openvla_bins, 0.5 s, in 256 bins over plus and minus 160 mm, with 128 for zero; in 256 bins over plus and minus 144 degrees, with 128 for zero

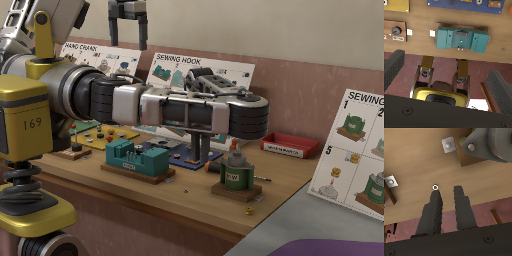R 23 78 1404, 1 95 31, 80 19 -57, 17. L -182 -241 1525, 0 95 31, 75 20 -63, 110. Base. Camera 608, 0 -95 -31

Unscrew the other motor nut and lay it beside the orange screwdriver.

182 90 106 128 176 144 40 128 128 128 128 128 128 255 128 128 128
